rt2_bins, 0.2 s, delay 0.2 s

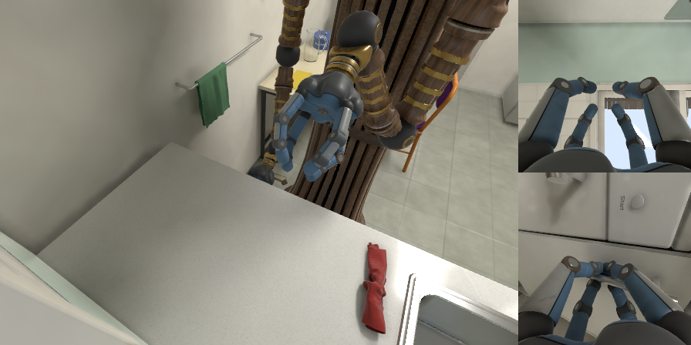R 417 -204 734, 90 13 -42, 40 -65 64, 3, tips 0 -14 175, 6 -3 178, 0 9 180, -8 -2 179. L 632 109 1359, 86 12 -50, -45 65 -61, 48, tips 0 34 179, 34 0 179, 0 -34 179, -33 0 179. Camera 936 250 1701, -53 -40 -75, -61 79 0

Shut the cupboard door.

0 131 129 128 128 128 128 255 128 128 128 128 128 128 128 128 128 128 128 128 128 128 128 128 128 128 193 128 128 128 128 128 128 128 128 128 128 128 128
